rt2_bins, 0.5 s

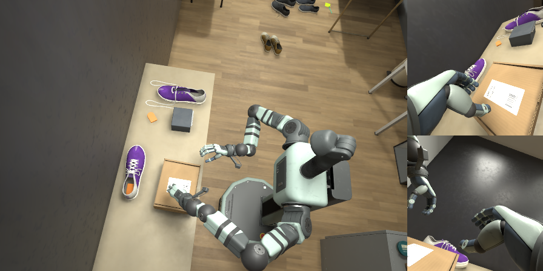R 477 -63 1095, 79 51 -35, 50 -20 84, 45, tips 13 10 105, 18 68 105, 4 68 105, -10 68 102. L 572 122 1107, -6 -20 -98, -90 44 -4, 45, tips 13 -11 105, 17 -68 105, 3 -68 105, -11 -68 102. Base. Camera 539 381 2364, -3 -40 -91, -99 -13 9

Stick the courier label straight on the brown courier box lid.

0 127 127 129 128 128 128 111 128 128 128 128 128 128 128 128 128 128 128 128 128 129 129 128 128 128 113 128 128 128 128 128 128 128 128 128 128 128 128 128 128 128
